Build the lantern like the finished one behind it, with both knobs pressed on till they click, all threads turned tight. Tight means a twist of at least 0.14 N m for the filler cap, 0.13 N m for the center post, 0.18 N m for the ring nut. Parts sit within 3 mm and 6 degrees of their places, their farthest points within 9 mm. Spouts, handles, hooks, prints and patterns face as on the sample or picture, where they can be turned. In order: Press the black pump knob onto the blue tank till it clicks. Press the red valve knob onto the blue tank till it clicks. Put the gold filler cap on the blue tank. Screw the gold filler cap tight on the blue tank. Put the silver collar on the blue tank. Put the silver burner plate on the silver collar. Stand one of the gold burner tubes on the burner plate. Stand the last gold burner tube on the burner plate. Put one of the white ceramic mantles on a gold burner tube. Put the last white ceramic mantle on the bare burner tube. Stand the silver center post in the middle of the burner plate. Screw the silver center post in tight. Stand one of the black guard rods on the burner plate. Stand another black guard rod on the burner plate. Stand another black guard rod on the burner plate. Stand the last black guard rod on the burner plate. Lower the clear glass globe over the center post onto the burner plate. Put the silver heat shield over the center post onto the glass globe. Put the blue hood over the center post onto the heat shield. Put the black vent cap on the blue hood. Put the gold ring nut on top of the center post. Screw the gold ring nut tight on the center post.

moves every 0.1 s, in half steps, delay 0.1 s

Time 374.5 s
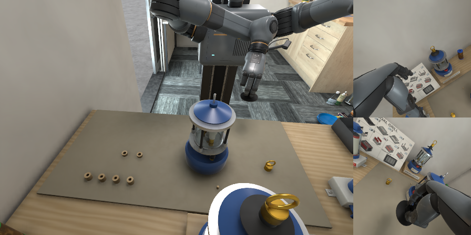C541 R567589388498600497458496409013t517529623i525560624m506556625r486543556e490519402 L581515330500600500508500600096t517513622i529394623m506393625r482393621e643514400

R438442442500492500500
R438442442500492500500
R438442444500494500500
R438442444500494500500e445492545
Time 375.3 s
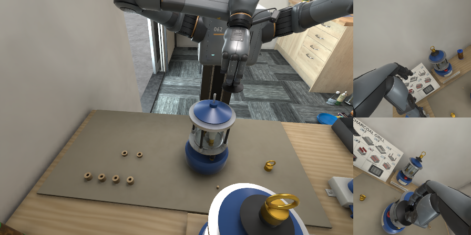C541 R539563363499600496469496405013t517529623i525560624m506556625r486543556e461517420 L581515330500600500508500600096t517513622i529394623m506393625r482393621e643514400

R443452447500494500500
R449466454498494500500t501520494i499490496m500490495
R467496471t501522493i499489496m500489495
R485520487t501516495i499492497m500492496
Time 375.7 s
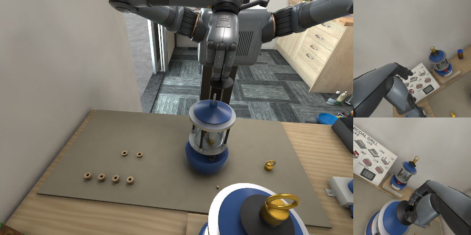C541 R527553352499600497474496404013t517529623i525560624m506556625r486543556e456518425 L581515330500600500508500600096t517513622i529394623m506393625r482393621e643514400

R497520497500500500500
hold
hold
hold
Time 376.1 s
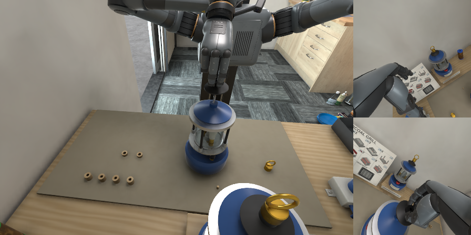C541 R525556350499600497474496403013t517529623i525560624m506556625r486543556e455520426 L581515329500600500508500600096t517513622i529394623m506393625r482393621e643514400

hold
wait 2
R500510498
R500520498498500500500
R500522498
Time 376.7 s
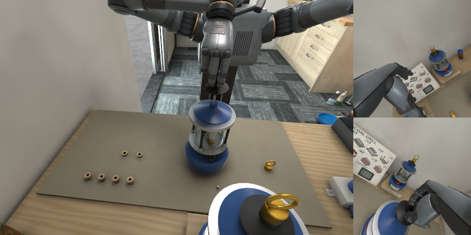C541 R525557350499600496474496403013t517529623i525560624m506556625r486543556e455520426 L581515330500600500508500600096t517513622i529394623m506393625r482393621e643514399

R500520500
R500518500
R500516500
hold
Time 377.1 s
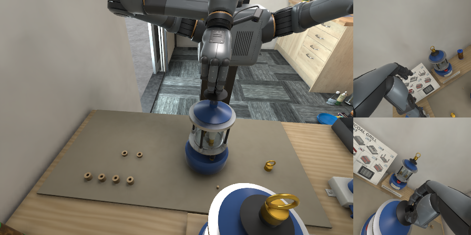C541 R525562349499600496474495403013t517529623i525560624m506556625r486543556e454522425 L581515329500600500508500600096t517513622i529394623m506393625r482393621e643514399

Rt502518495
hold
R500500502i499491497
R500502502
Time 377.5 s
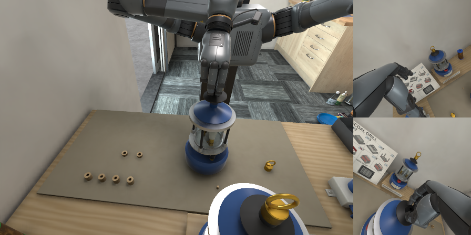C541 R525563349499600496474495403013t517529623i525560624m506556625r486543556e454522425 L581515329500600500508500600096t517513622i529394623m506393625r482393621e643514399

R500514500
R500528498
R500530500e500506498
R500522500t501513497i499493498m500494498
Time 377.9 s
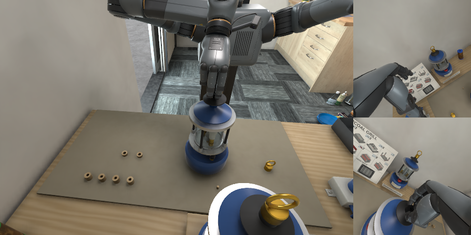C541 R525566349499600496474496403013t517529623i525560624m506556625r486543556e454524425 L581515330500600500508500600096t517513622i529394623m506393625r482393621e643514399

R500512500t500505499i500498499m500498499
Rt500499500i500501500m500501500
Rt500499500
Rt500498500i500502500m500502500
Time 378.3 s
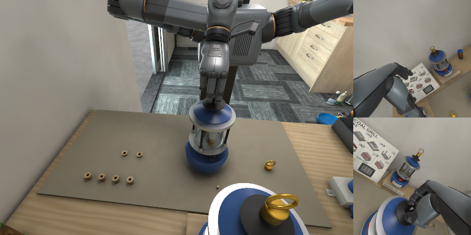C541 R525569349499600495474495403015t517528624i525561624m506557625r486543556e454524425 L581515330500600500508500600096t517513622i529394623m506393625r482393621e643514400

Rt500498500i500502500m500503500
Rt500495500i501506500m500508500r500499502
Rt500492499i501510500m500517499r500499505
Rt500495499i501508500m500513499r500497506
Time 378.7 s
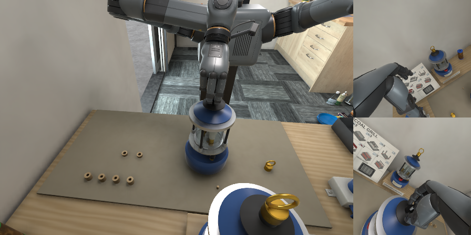C541 R525569349499600496474495403021t517525624i525564624m506560625r486542557e454524425 L581515330500600500508500600096t517513622i529394623m506393625r482393621e643514400

Rt500499500r500498506
Rm500501500r500499505
Rr500500504
hold
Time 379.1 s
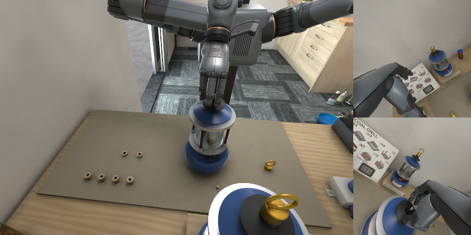C541 R525569349499600496474495403036t517520623i526572624m506573624r487540564e454524425 L581515330500600500508500600096t517513622i529394623m506393625r482393621e643514400

hold
hold
hold
R500478500 L515500511
R504458499t500497500i500503500m500503500 L534500525
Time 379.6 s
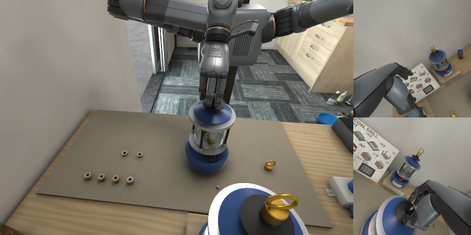C541 R525569349499600496474496403035t517521624i526572624m506573624r487540566e454524425 L581515330500600500508500600096t517513622i529394623m506393625r482393621e643514399

R528462496500496502500t500494500i501507500m500506500 L554498539
R557484491502494502500t500494500m500506500 L566498549
R578516484502492500500e548496450 L568500548
R589544478502490500500e555506444 L561500542
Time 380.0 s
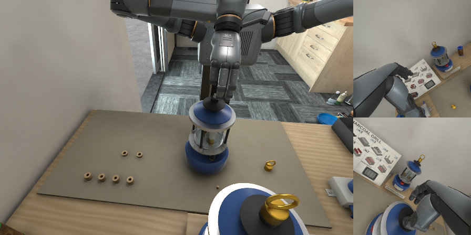C541 R532563348499600497477496403046t517516624i526578624m506578624r487540566e458522421 L593515339500600500508500600096t517513622i529394623m506393625r482393621e654516405

R591558475502490500500e562516441 L547500535
R589558478502490500500e565524442 L532500524
R590556480500490498500e566524448 L515500513
R592558479500490498500e569524454
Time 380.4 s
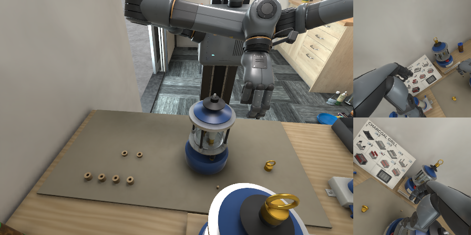C541 R553575343499600498485498401048t517515624i526579624m506579624r487540566e471525408 L602515345500600500508500600096t517513622i529394623m506393625r482393621e663518412

R591560477502490500500e571526459
R587562478502490500500e572534463
R574572483500490498500e559536472
R557580487500492498500
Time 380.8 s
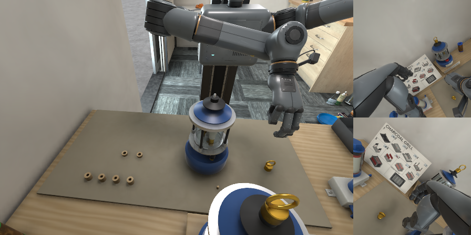C541 R572588338499600500492500400048t517515624i526579624m506579624r487540566e487530399 L603515345500600500508500600096t517513622i529394623m506393625r482393621e663518412

R535584490
R519588494500498498500
R507586496
R500584500e507540494
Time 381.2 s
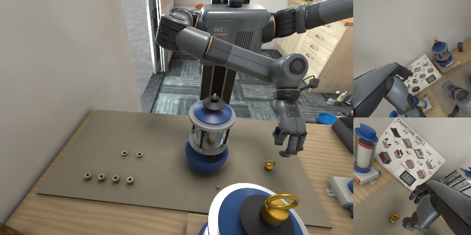C541 R579607336500600500495500400048t517515624i526579624m506579624r487540566e496540395 L602515345500600500508500600096t517513622i529394623m506393625r482393621e663518412

R498566500e505528497
R498546502e508520498
R498526502
hold
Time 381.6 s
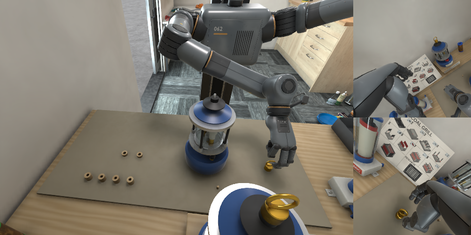C541 R579620337500600500495500400048t517515624i526579624m506579624r487540566e498547394 L602516345500600500508500600096t517513622i529394623m506393625r482393621e664518412

hold
hold
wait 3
R502520500500498500500
R504540499500496500500
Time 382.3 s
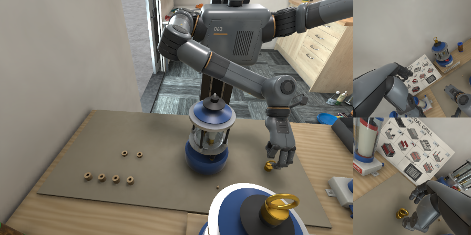C541 R579620337500600500495500400048t517515624i526579624m506579624r487540566e498547394 L602515345500600500508500600096t517513622i529394623m506393625r482393621e664518412

R502552500
R500552498t500503500i500497500m500497500
R500544500t500505500i500499500m500499500
R498532500t501511499i500496500m500496500r500501498
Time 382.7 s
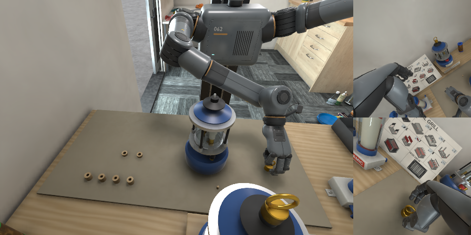C541 R580630336500600500497500400047t517515624i526579624m506579624r487540566e499553394 L602515345500600500508500600096t517513622i529394623m506393625r482393621e664518412

R500516502t500502500i500499500m500499500r500500501
Rt500507499i500495500m500496500r500500499
Rt499496500i500499500m500499500r500500501
Rt500501500i500498500m500498500
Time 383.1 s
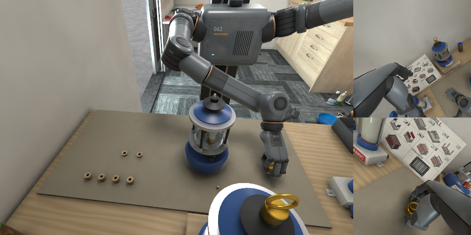C541 R580634336500600500497500400037t517522623i526575624m506576624r487540566e500556394 L602515345500600500508500600096t517513622i529394623m506393625r482393621e664518412

Rt500502500i500496500m500495500r500500501
hold
Rt500503500i500496500m500495500
Rt500503500i500496500m500495500
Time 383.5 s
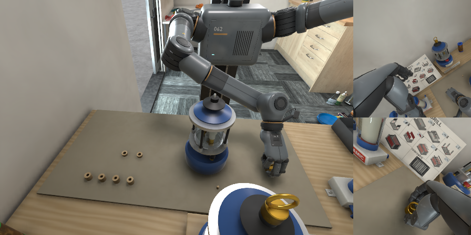C541 R579634336500600500497500400030t517524623i526571624m506570624r487540567e500556394 L602515345500600500508500600096t517513622i529394623m506393625r482393621e664518412

Ri500496500m500496500
Rt500503500i500496500m500495500
Rt500503500i500496500m500495500
Rt500503500i500496500m500495500
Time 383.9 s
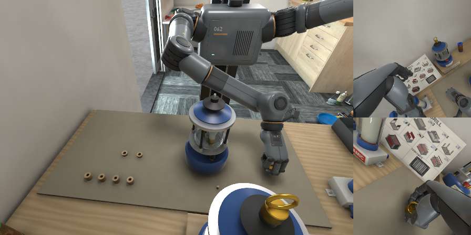C541 R579634336500600500497500400022t517527623i525566624m506565624r487540567e500556394 L602515345500600500508500600096t517513622i529394623m506393625r482393621e664518412

Rt500499500i500496500m500500501
Ri500495500m500501500
Rt500504499i500499500m500497499
Rt501513497i500497498m500494497r500500498
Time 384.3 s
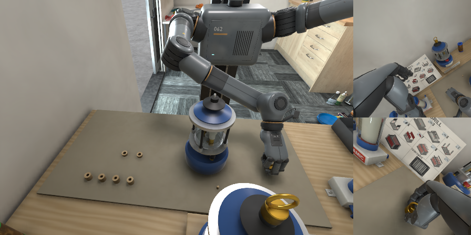C541 R579634336500600500497500400021t517526623i525562625m506564625r487540567e500556394 L602515345500600500508500600096t517513622i529394623m506393625r482393621e664518412

Rm500494498r500500497
Rt501510498i500497499
R500500500t501510497i500496499m500494498r500500497
Rt501512497i500494499m500493497r500500497
